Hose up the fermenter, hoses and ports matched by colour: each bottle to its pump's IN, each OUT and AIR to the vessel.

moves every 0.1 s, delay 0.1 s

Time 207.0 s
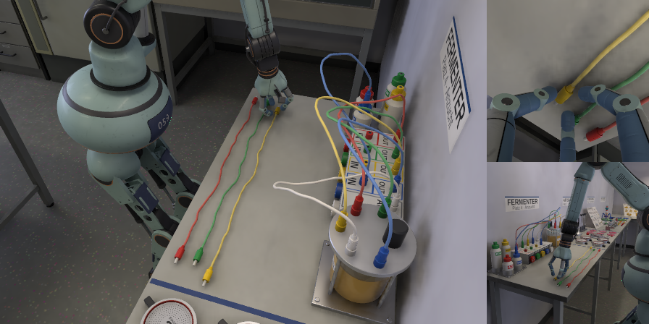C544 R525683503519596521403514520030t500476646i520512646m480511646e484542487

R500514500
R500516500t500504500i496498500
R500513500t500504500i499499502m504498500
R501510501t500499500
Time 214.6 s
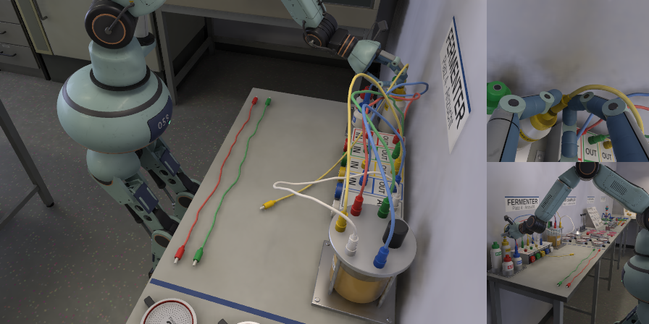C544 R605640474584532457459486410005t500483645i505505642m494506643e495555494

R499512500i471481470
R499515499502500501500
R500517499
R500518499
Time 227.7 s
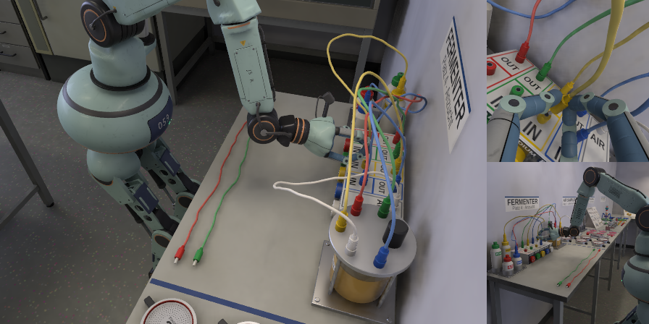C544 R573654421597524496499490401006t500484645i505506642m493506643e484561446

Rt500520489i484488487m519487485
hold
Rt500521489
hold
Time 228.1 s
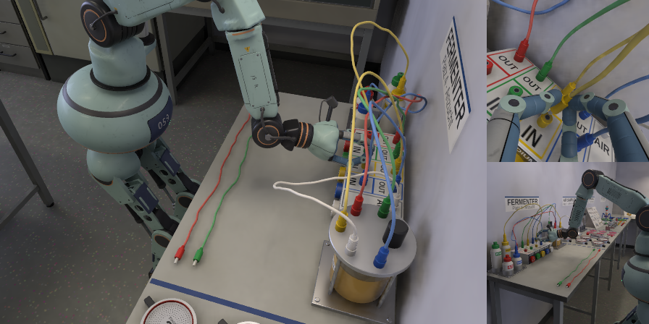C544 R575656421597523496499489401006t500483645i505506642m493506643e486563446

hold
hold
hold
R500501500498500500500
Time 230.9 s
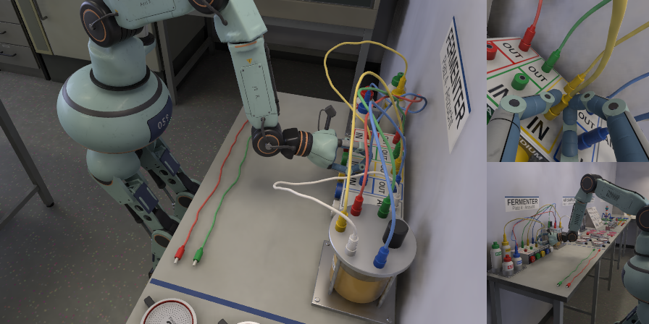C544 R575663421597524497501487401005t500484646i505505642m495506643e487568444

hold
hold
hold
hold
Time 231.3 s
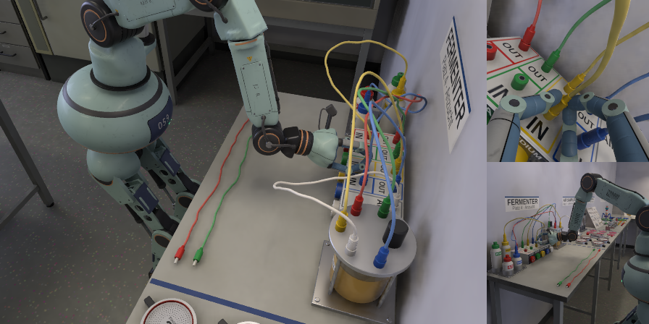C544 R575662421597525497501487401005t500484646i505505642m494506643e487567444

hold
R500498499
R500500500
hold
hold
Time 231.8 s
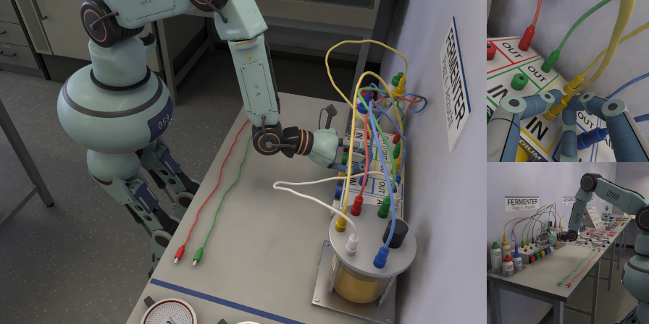C544 R575662421597525497501487401005t500484646i504505642m494506643e487567444

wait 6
Rt500532478i472481472m530480469
Rt500522487i483487485m519486483
Rt500504497i503499500m499498498
Rt500494501i515506505m486505504
Rt500493501i517507505m485506504
Rt500493501i518507505m484506504
Rt500496501i508503502m493503502
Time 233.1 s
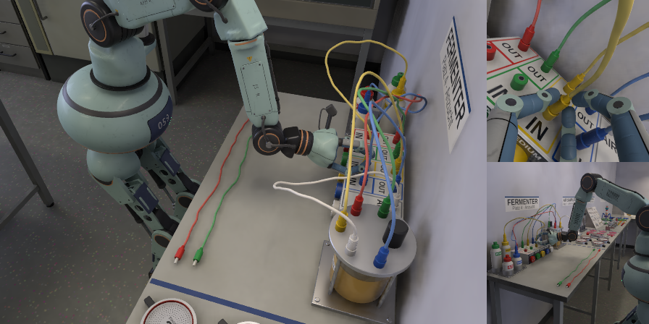C544 R575662421597525497500487401021t500479646i514509645m485509646e487567444

Rt500499500i501500500m499501500
Rt500501500
hold
R498499500
R490495500
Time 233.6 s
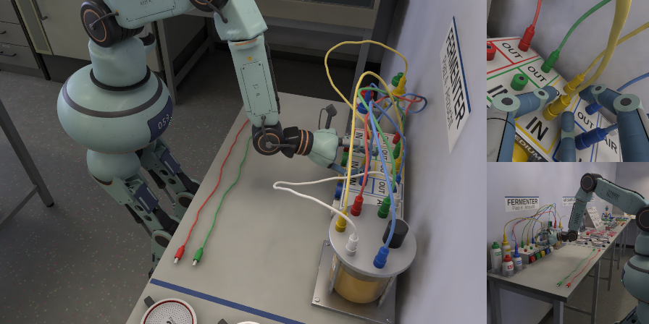C544 R575662421597525497500487401032t500476647i521512647m479512647e487567444

R482490500501501500500
R475488501502502502500
R471487504504504504500
R471488509507508506500
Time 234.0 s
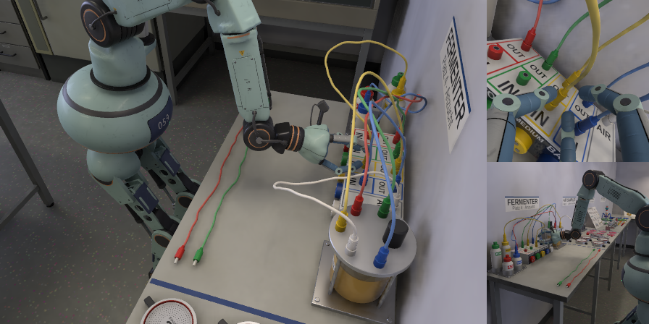C544 R568659421596526496499488401032t500476647i521512647m479512647e484562444

R473491514509511509500
R475493520511512510500
R476494525512512510500
R477495528512512510500
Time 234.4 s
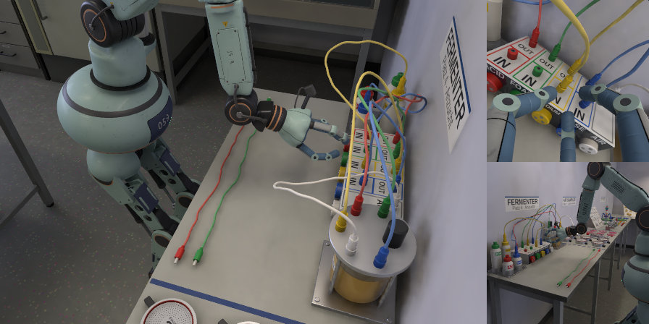C544 R556655426592538486485500401032t500476647i521512647m479512647e478549452

R480495531512511510500
R481496535513511509500
R482497537513511509500
R483498538513511509500
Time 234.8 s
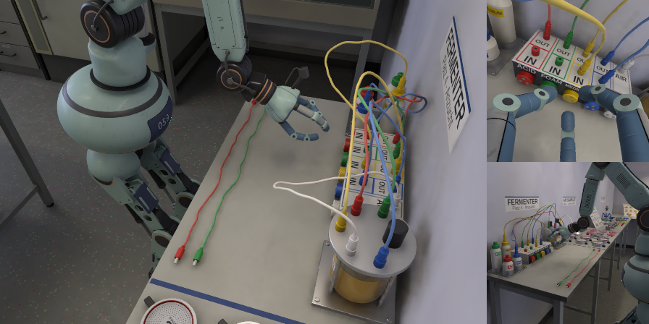C544 R546653440582553480467515407032t500476647i521512647m479512647e473537465

R484497539514511508500
R485498540514511507500
R485498540514511507500
R486499540515510507500
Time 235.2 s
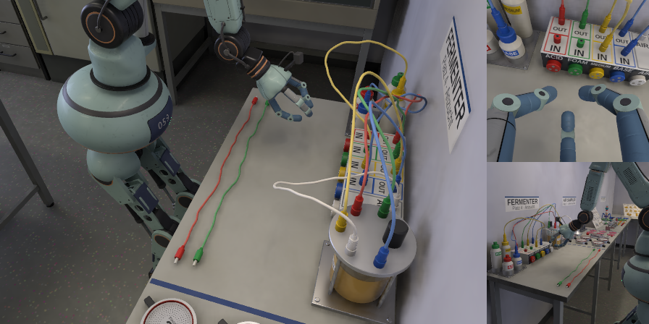C544 R539653457572566479450529418032t500476647i521512647m479512647e467529477

R487500539515510507500
R488500537515510507500
R488500537515511507500
R488501536515511507500
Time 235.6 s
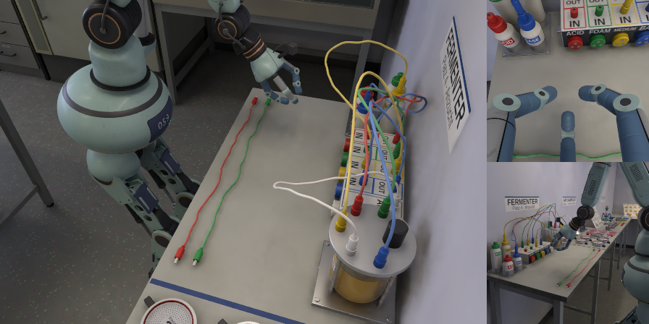C544 R532653474562577485435539435032t500476647i521512647m479512647e461524485

R489503534514510507500
R490503532514510507500
R491504531514511507500
R491505529514511508500
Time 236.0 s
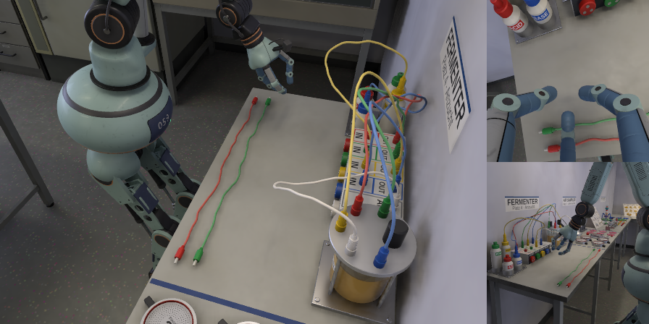C544 R527654489552585493422544456032t500476647i521512647m479512647e458522489

R490506528514511508500
R491507526514511508500
R492508524513511509500
R492509522512511510500
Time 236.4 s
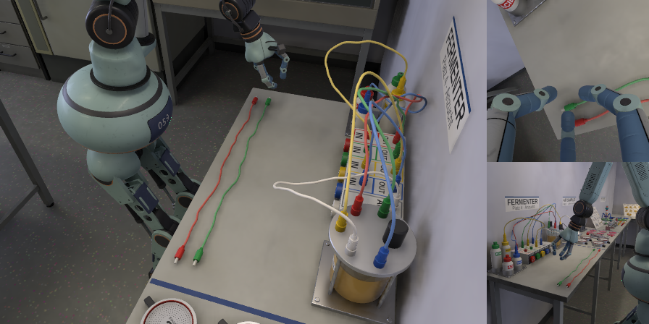C544 R522657502541591504411541479032t500476647i521512647m479512647e458523492

R492511520512512510500
R493514517511513510500
R494516515510512510500
R496519511510512510500
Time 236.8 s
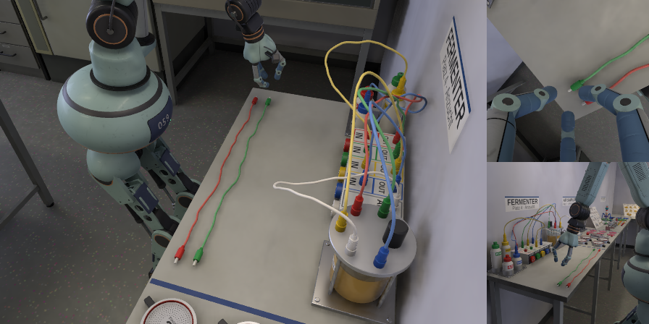C544 R519662511529595513404529502032t500476647i521512647m479512647e463525493

R497520507508511509500
R499519503505508506500
R500515501502504503500
R499510500
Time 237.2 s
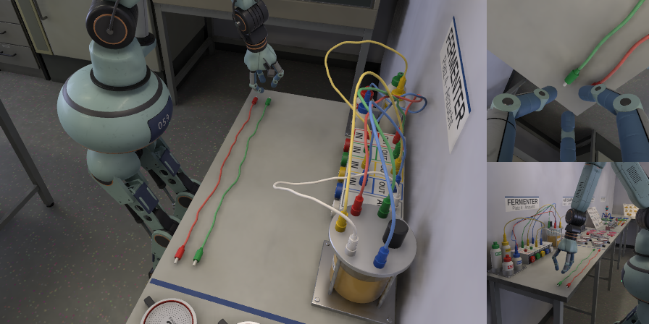C544 R517670515520596520403516520032t500476647i521512647m479512647e471531494

R499506500
R500503499500500500500
hold
hold
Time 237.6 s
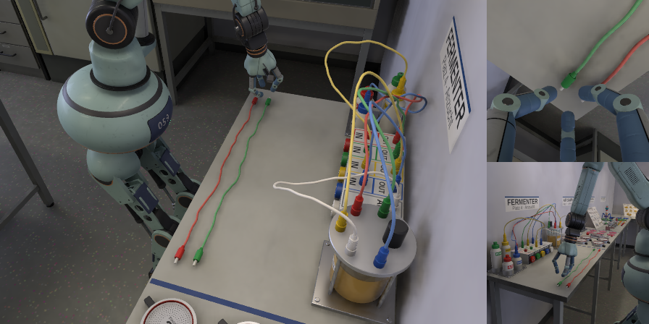C544 R517673515519596521403515521032t500476647i521512647m479512647e474533494

R500505501
R501511502
R501517502
R501518502
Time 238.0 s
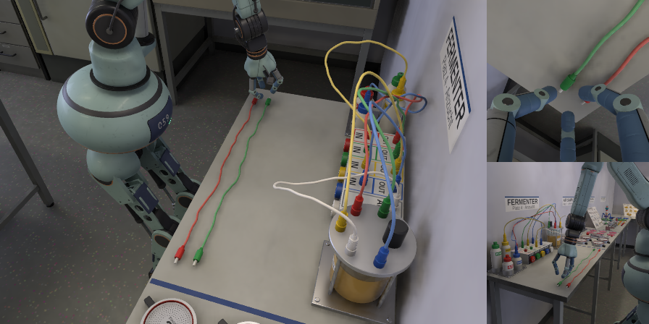C544 R517676515519596521403515521032t500476647i521512647m479512647e476535495

R501516501
R500512500
hold
R500502500
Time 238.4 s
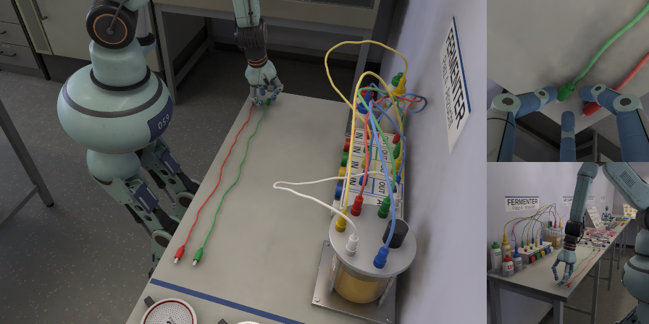C544 R518683516519596521403515521032t500476647i521512647m479512647e482540495

R500500500
hold
R500501500t500505500i496498500m505497500
R500507500500500501500
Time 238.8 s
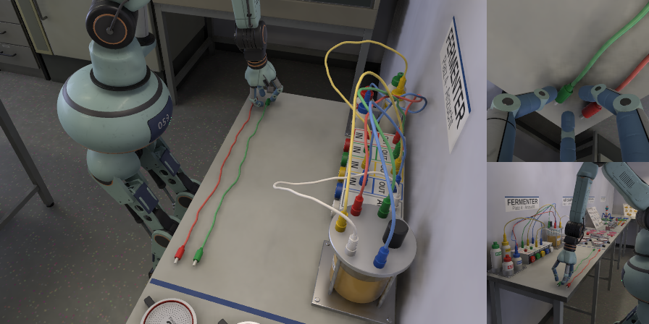C544 R518683516520596521403515521032t500476647i521512647m479512647e482540495

R500513500t500505500i496498500
R500514500t500505500i495498500m505497500
R500513501t500501500i499500502m505497500
R501510501i506504504
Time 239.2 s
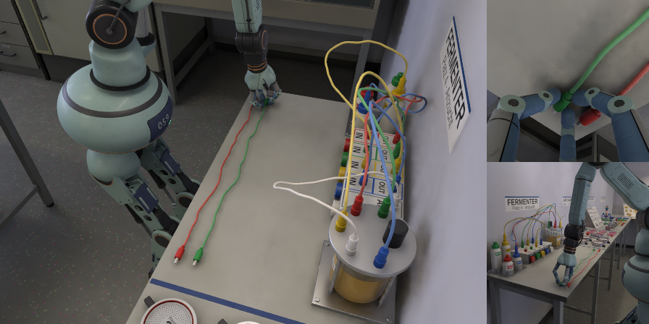C544 R517687515519596521403514521017t500481647i511506643m484509647e485543496

Rt500500499m505498500
hold
hold
R503510500m505499500
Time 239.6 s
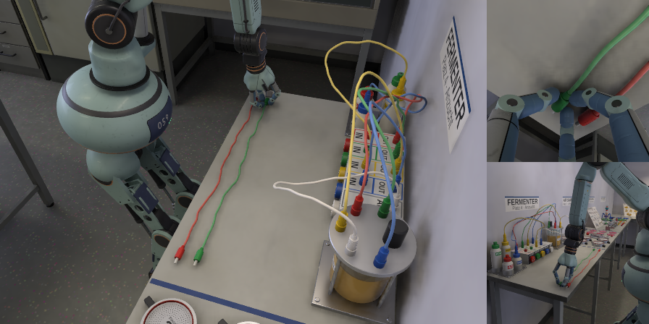C544 R517687516520596522403515521016t500480647i511504643m485507646e485543496

Rt500501500
Rt500504499i502504503m504499499
Rt500510496i496500499m511495495
Rt500515493i489496495m518492490
Rt500515493i489494494m518492490
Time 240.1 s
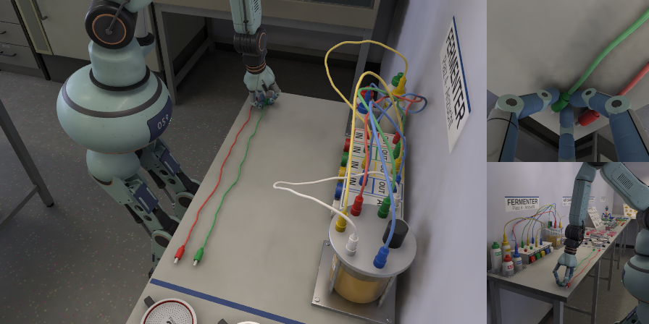C544 R517687516520596522403515521014t500480646i509505642m486506645e485543496

R500509500500500501500
R500508500t500516492i488491492m517490489
R500503500t500525486i478486482m526484479
R500498500t500528483i475484478m528483475
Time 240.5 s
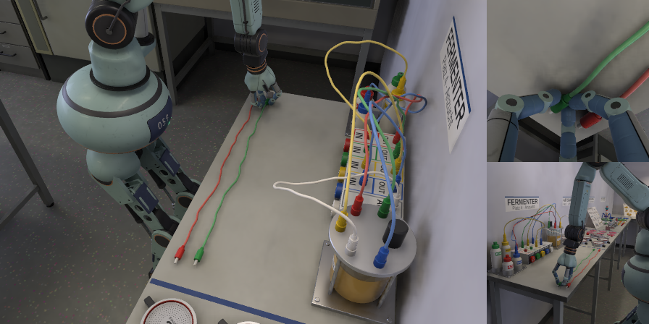C544 R518687515520596521404516521008t500482645i507506641m492506643e486543496

R500493501
R500487501t500525485i478485482m524484479
R500484500t500520489i484489488m518487486
R500483499t500519490i485489489m517487487
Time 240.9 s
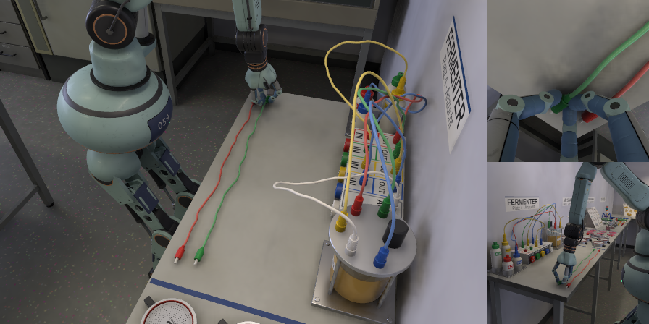C544 R518684516519596521403515521006t500483645i506506641m494506642e483541495

R500480500499498498500
R501477500497496496500i484489488m518487486
R506474499494493493500
R511471499491490490500
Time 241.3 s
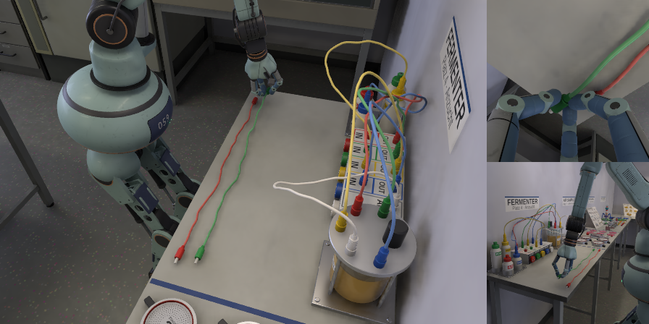C544 R518675515521596520403518518007t500483645i506506642m494506643e476534495

R514473499490488489500
R518475498489488489500
R521477497488489489500
R523478497488489489500
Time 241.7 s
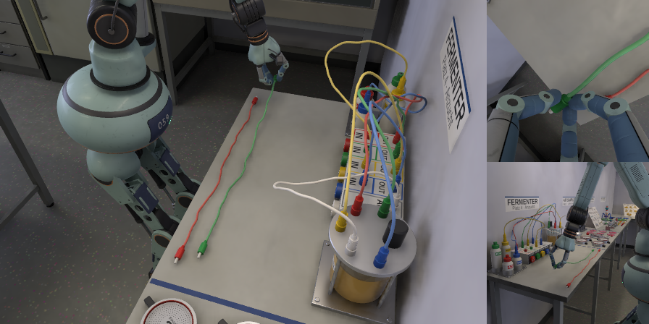C544 R524664514533594511406534499007t500483645i506506642m494506643e467528496

R524479497488490490500
R526480497487490491500
R528481498486490491500
R529481498485491491500
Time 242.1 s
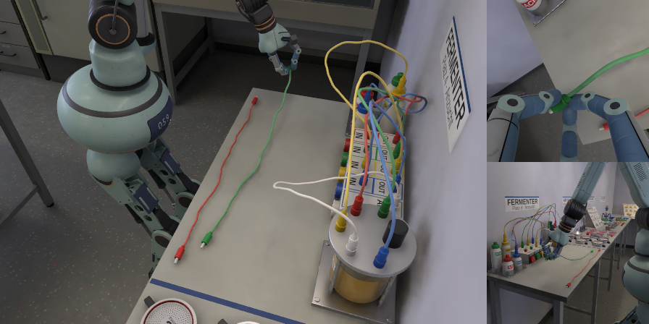C544 R535654513546589500414545477007t500483645i506506642m494506643e463525497

R529481497485492492500
R530482497484492492500
R531483497483492492500
R532484498483493493500t500522488i482488486m519486484
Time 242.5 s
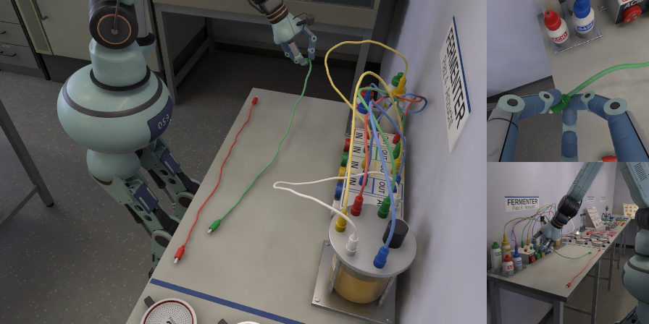C544 R548646511558581487424547455007t500483645i506506642m494506643e464526500

R533483497483494494500
R533484497483495494500
R533485496482495494500
R534486496481496495500t500524486i479486483m522484481
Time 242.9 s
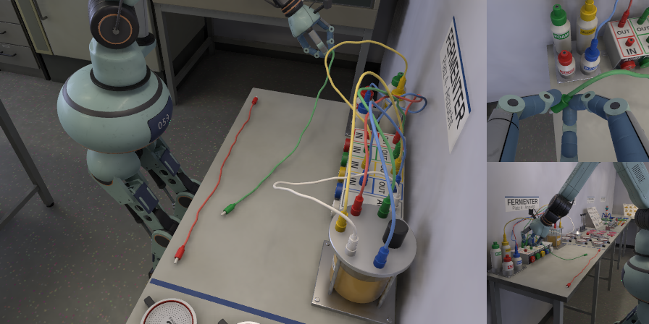C544 R562639509566570474433540437007t500483645i506506641m494506643e469530503

R535486495481497495500t500527484i477484480m525483477
R537486495481498495500t500528483i475484478m526482475
R537487494481500496500
R536490493481501496500
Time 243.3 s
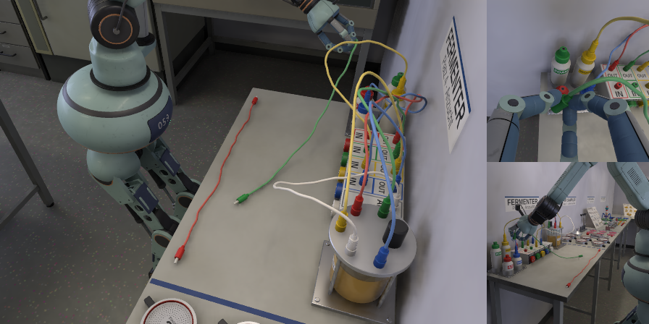C544 R578632507572556459438524425006t500483645i506506641m494506642e476536507

R537492492481502497500
R538494490481504497500
R538499488481505497500
R536505486483506498500
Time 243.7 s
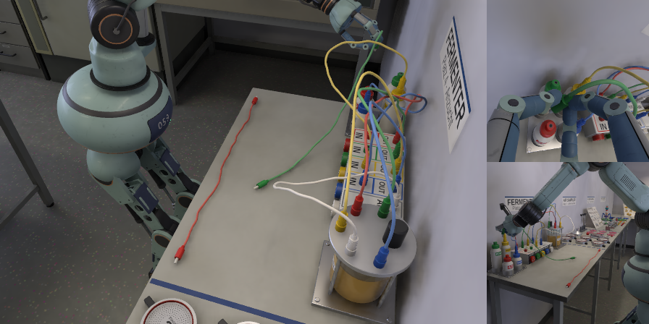C544 R594628502572539443436505423006t500484645i505506641m494506642e487548512

R530512483486506499500
R523517482489506499500
R516516485
R510513490498501499500
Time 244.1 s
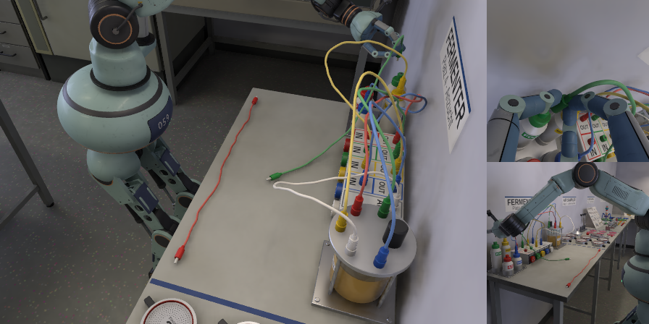C544 R607632495566525429429491430006t500484645i505506641m494506642e498567514

R505507494t500526484i478485481m524483478
Rt500520489i484488488m519486485
Rm518487486
hold
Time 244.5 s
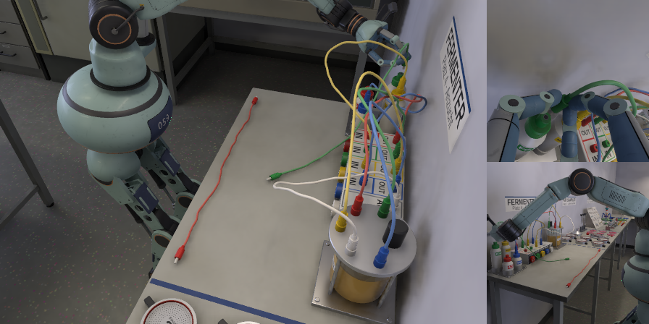C544 R610635492566523428428490431006t500483645i506506641m494506643e501572514

hold
R500501501500499502500
R500501501500499504500
R500501500500499505500
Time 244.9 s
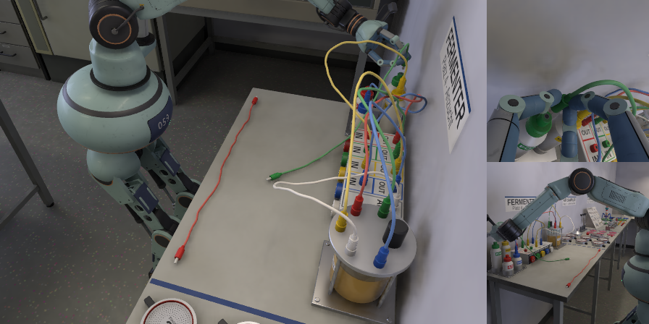C544 R610635493566524429429488430007t500483645i506506642m494506643e501572514

R501503500500499505500
R501506500500499504500
R500508500501500503500
R500510500501500501500
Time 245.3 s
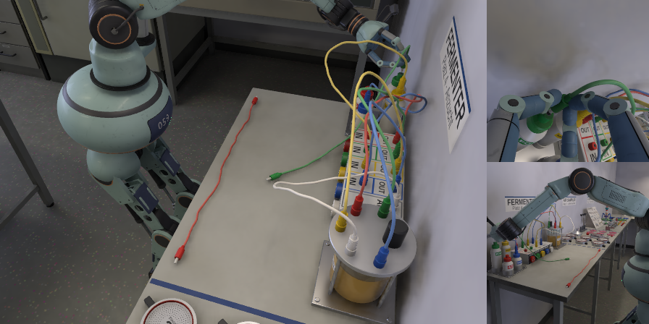C544 R610637493565529430431484429007t500483645i506506642m494506643e501572513

R500511500
R500508500501500500500
Rt500523487i480486484m521485482
R500503500t500526484i477485480m524483478
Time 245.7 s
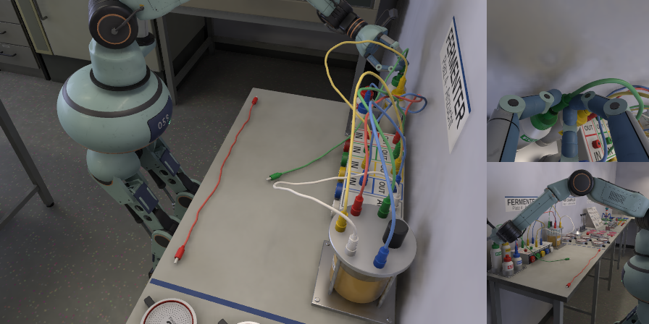C544 R610640493565530430431485429007t500483645i506506642m495506643e501573513

Rt500528482i475483477m527482475
Rt500530480i473482474m528480471
R500506500t500532479i471481472m530480469
R500509500t500532478i471481471
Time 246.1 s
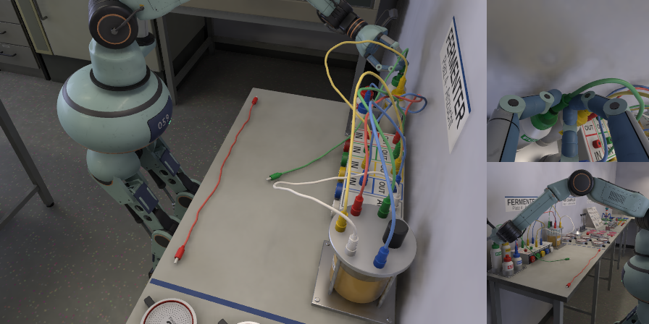C544 R610640493565530430431485429006t500483645i506506642m495506642e501573513

R500511500501500500500
R500513499502500500500
R499516499
R499518499
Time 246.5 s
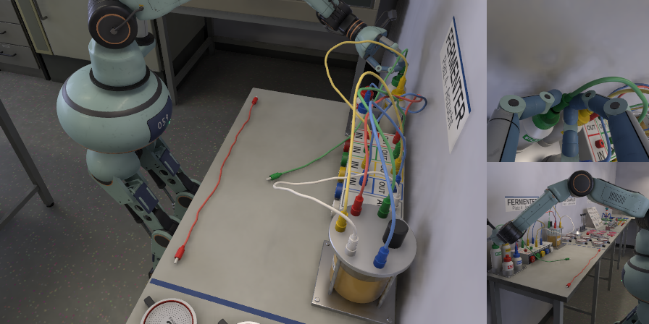C544 R610642493566529430431487429006t500484645i507506642m496506642e502574513

hold
hold
hold
R499509500
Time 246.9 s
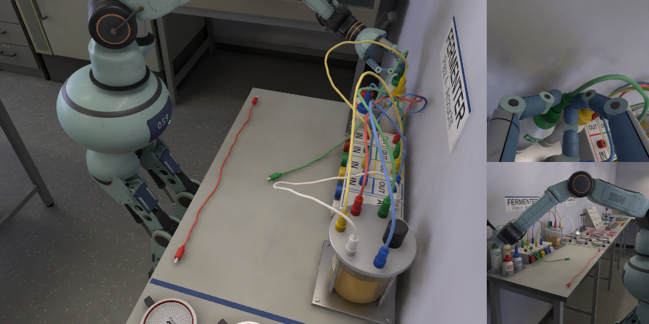C544 R610642492566529430430488429006t500484645i508506642m497506642e502575513

R499503500
R499500500
R499497500
R499497500
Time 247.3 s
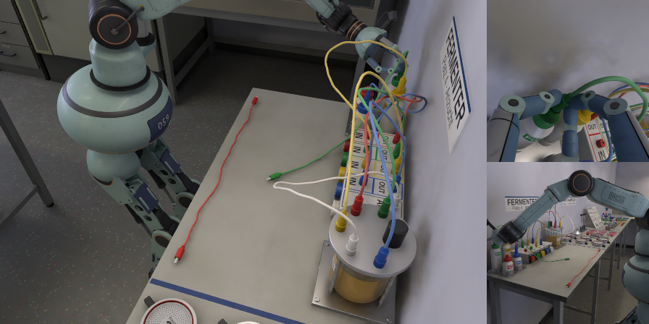C544 R610642492565530431431487429006t500484645i506506642m496506642e501574513

R499497500500500500500
hold
hold
R499500500
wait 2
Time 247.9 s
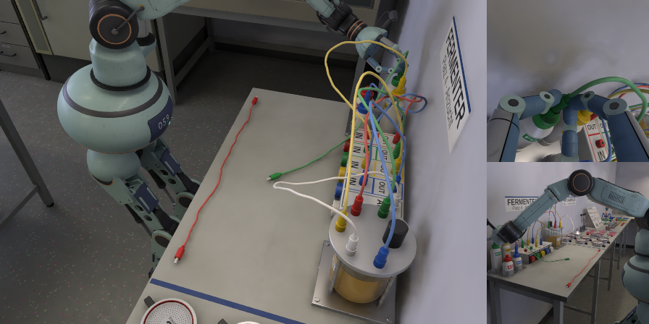C544 R610642492565530431431487429005t500483645i506505641m496506643e501573513

hold
R500500500
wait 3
Ri472482472
Rt500523487i481487484m519485482
Rt500506497i500498499m500497498
Rt500494501i513506505m486505504
Rt500493501i515507505m483506504
